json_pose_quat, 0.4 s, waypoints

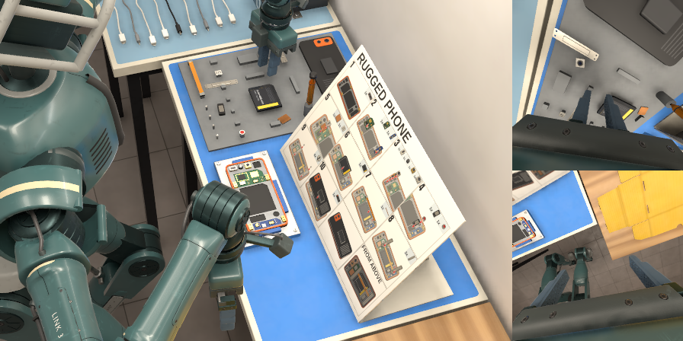R 300 -328 253, 0 0 -100, 0 -100 0, 110. L 478 326 49, -10 -7 -99, 43 -90 2, 25. Base. Camera 233 -949 1360, 11 60 -79, 99 -14 2
{"right": {"position": [0.300, -0.328, 0.253], "rotation": [0.000, -1.000, 0.000, 0.000], "gripper": 0.110}, "left": {"position": [0.478, 0.326, 0.049], "rotation": [0.022, 0.973, 0.222, -0.056], "gripper": 0.025}, "base": [0.000, 0.000, 0.000]}

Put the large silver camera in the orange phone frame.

{"left": {"position": [0.494, 0.378, 0.042], "rotation": [0.018, 0.965, 0.251, -0.067]}}
